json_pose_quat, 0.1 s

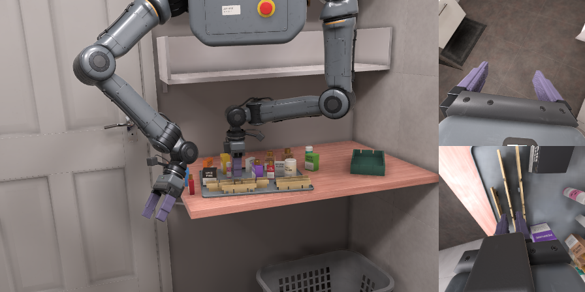R 138 67 71, 0 0 -100, 97 25 0, 18. L -204 271 53, -59 33 -74, 70 67 -26, 94. Base. Camera -1236 -111 536, 95 17 -25, 16 -99 -4
{"right": {"position": [0.138, 0.067, 0.071], "rotation": [0.001, -0.614, -0.789, 0.000], "gripper": 0.018}, "left": {"position": [-0.204, 0.271, 0.053], "rotation": [0.362, -0.406, -0.839, -0.023], "gripper": 0.094}, "base": [0.000, 0.000, 0.000]}

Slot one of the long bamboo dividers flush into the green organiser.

{"right": {"position": [0.139, 0.066, 0.064], "rotation": [0.001, -0.615, -0.789, -0.001]}}
